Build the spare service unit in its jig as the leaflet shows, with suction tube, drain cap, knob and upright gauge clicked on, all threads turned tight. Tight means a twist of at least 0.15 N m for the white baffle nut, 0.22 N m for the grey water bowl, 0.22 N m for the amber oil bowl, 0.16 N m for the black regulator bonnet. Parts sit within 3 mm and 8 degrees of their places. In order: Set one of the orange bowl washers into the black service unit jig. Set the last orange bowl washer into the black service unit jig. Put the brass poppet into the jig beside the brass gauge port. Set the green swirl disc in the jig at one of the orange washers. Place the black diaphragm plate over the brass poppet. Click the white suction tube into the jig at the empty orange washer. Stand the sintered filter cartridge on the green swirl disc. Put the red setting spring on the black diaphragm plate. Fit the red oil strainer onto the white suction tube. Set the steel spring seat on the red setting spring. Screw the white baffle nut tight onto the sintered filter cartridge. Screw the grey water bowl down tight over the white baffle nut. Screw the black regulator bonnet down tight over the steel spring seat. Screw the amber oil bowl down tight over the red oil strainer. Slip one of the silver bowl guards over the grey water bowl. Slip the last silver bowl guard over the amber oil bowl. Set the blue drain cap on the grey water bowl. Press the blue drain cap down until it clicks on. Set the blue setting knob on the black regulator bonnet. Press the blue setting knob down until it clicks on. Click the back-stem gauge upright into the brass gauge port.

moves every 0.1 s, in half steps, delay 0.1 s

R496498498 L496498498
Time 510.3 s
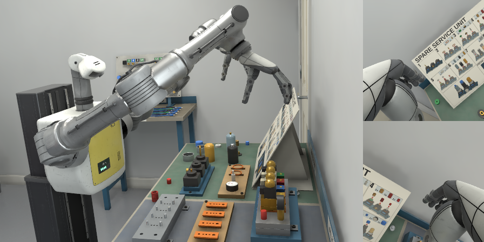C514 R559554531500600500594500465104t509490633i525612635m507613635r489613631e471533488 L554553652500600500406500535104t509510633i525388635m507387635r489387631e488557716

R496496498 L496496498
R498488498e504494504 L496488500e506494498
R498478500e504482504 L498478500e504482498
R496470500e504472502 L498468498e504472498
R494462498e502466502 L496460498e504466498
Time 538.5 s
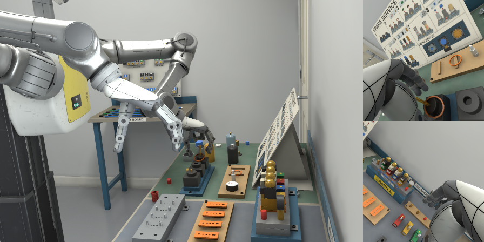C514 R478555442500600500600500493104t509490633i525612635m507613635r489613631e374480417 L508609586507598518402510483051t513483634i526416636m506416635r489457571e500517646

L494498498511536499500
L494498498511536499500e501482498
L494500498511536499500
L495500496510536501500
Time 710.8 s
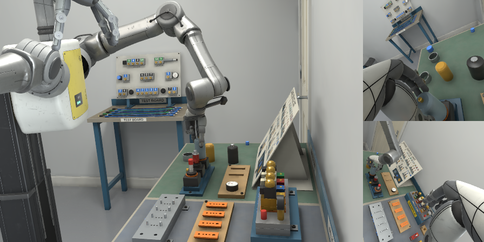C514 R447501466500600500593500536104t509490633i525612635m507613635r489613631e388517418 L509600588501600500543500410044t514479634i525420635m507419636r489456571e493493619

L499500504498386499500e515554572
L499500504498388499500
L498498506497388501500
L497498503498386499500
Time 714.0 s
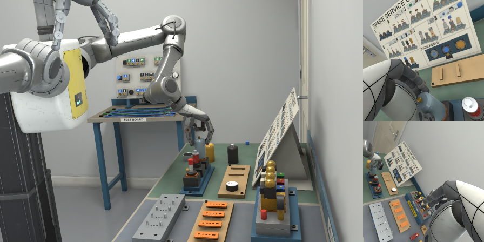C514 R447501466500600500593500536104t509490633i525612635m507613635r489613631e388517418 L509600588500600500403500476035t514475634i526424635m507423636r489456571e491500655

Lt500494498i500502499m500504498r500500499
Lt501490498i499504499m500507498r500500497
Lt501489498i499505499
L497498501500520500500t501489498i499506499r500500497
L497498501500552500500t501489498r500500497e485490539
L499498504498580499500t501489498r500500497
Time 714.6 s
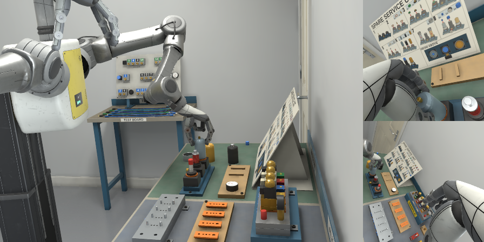C514 R447501466500600500593500536104t509490633i525612635m507613635r489613631e388517418 L509600588500600501401500486034t515474634i525424635m507424635r489456567e490500659

L499498504498600499500t501489498r500500497e465482581
L499498504498612499500t501489497i500505499r500499497
L499498502497614501500t501489497r500499497e466478555
L499498502497614501500t500489497r500499497
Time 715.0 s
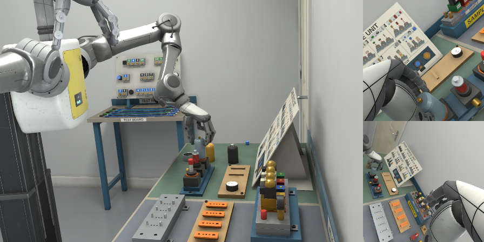C514 R447501466500600500593500536104t509490633i525612635m507613635r489613631e388517418 L509600588500600501417500556034t514474634i526425635m507424635r489456563e482495673

L499498502499614502500t501488498r500499498
L499498502499614502500t501488498i499504499
L499498502497614501500t501488498r500498499
L499498502497614501500t501488497
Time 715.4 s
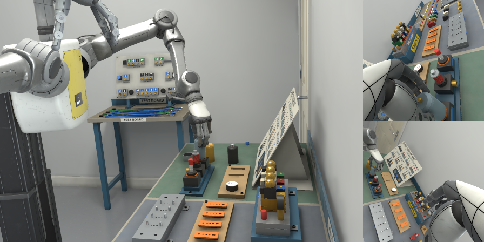C514 R447501466500600500593500536104t509490633i525612635m507613635r489613631e388517418 L509601588500600501486499599034t514475634i526425635m507425635r489455561e483492671

L499498502499614502500t501488497e535516430
L498498499501614503500t500489498e538536429
L498498499502614501500t500489498
L498498499502614501500t500489498e534542417
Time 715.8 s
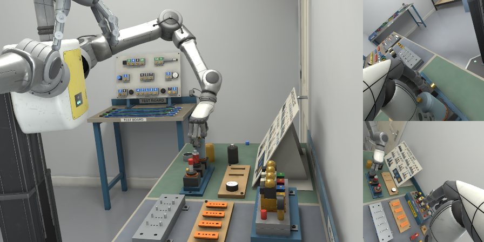C514 R447501466500600500593500536104t509490633i525612635m507613635r489613631e388517418 L509601588500600500564500577034t514475634i525425635m507425635r489453560e490497657

L498498499502614501500t500489498
L498498499502614501500t500489498
L498498499502612501500t500489498
L496498499502612501500t500489498
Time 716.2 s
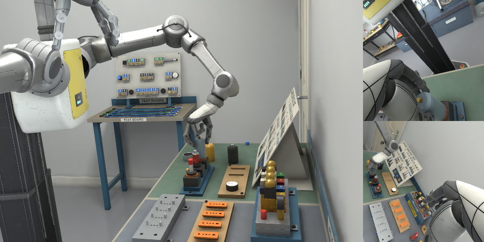C514 R447501466500600500593500536104t509490633i525612635m507613635r489613631e388517418 L509601588500600499600500504034t514475634i525425635m507425635r489453560e494501639

L496498499502614501500t500489498e502486405
L496498499503614499500t500489497
L496498499503614499500t500489497
L496498499501614498500t500489497
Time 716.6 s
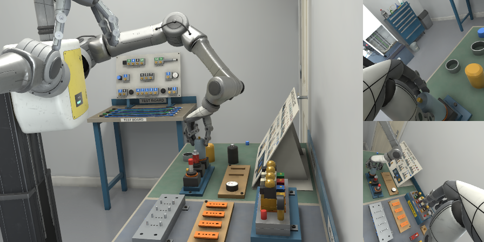C514 R447501466500600500593500536104t509490633i525612635m507613635r489613631e388517418 L509601588500600499571500430034t514475634i525425635m507425635r489453560e494496623

L496498500500614500500t500489498e485456449
L496498500500614500500t500489498
L496498500501614498500t500489498
L496498500501614498500t500488498
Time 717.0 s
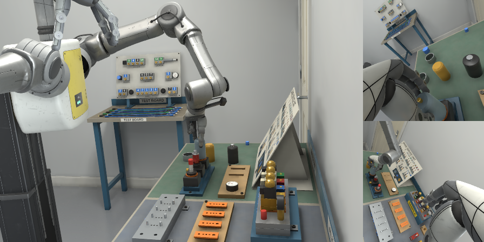C514 R447501466500600500593500536104t509490633i525612635m507613635r489613631e388517418 L509601588500600499496499400034t514475634i525425635m507425635r489453560e491486616

L496498500501614498500t500488498e480450484
L496498500500614500500t500488498
L496498500500614500500t500488498
L497498501500614500500t500488498
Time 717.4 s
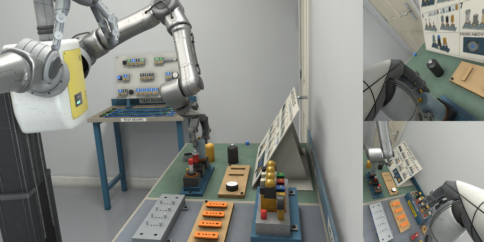C514 R447501466500600500593500536104t509490633i525612635m507613635r489613631e388517418 L509601588500600500423500436033t514475634i525425635m507425635r489453560e487476616

L497498503500614500500t500489498e489468534
L495498502498606499500t500488497e494480555
L495498502498592499500t500488497e504508600
L497498503498562499500t500489497e507520599
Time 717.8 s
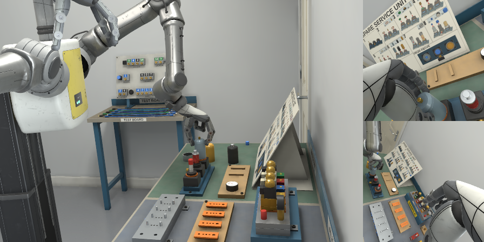C514 R447501466500600500593500536104t509490633i525612635m507613635r489613631e388517418 L509601588500600501401499517033t515474634i525425635m507424636r489453560e486473629

L497498503498528499500t500489498
Lt500489498
Lt500490498
L497498501t500490498
